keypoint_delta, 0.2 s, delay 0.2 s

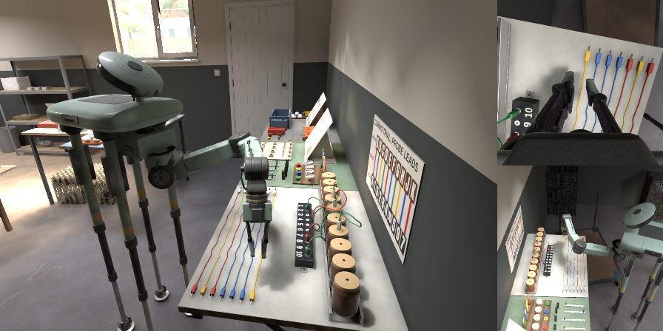R 9 561 706, -1 95 -31, -100 0 1, 20. Base. Camera 1501, -1 38 93, 100 3 0

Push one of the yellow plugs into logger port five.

R484534436495508529497509542 B500500500
